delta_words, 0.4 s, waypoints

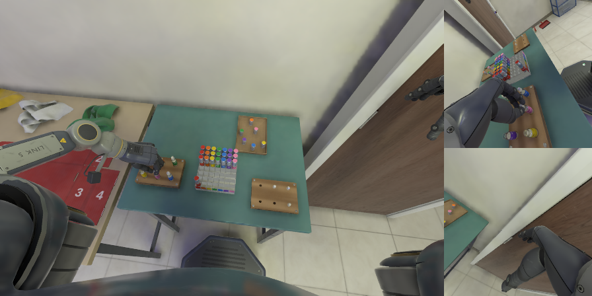R 466 344 299, 0 100 0, 12 0 99, 96, tips 15 -12 123, 21 106 124, 4 106 125, -13 107 122, -28 104 102. L -238 607 276, 0 100 0, -99 0 -13, 0, tips 15 -40 124, 25 -56 126, 6 -53 125, -10 -43 56, -22 -42 50. Base. Head 7 59. Camera 1555, 0 86 52, 100 0 0

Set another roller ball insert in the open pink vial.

R right 0 L down 1 tipaway 0 open 3t500503501i499498500m500497500r500500500l501501501 B500500500
